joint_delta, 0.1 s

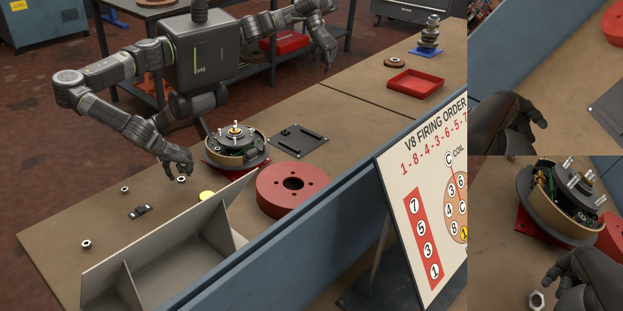R joints 100 74 -101 97 123 -62 -65, 447 -332 847, 0 0 -100, 23 97 0, 23, tips 15 20 124, 15 73 125, 6 43 74, -10 40 66, -21 39 60. L joints 134 68 -98 128 84 -84 60, 421 259 1043, 0 0 -100, -100 -2 0, 31, tips 15 -15 125, 15 -78 125, 6 -43 74, -10 -40 66, -22 -39 60. Torso joints 212. Base. Camera 1394 -738 1639, -69 44 -58, 55 83 -3

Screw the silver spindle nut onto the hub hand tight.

R492500499500499508495499t500500500i500500500m500500500r500500499l500500500 L500500500500500500500499t500500500i500500500m500500499r500499500l500500500 B500500500
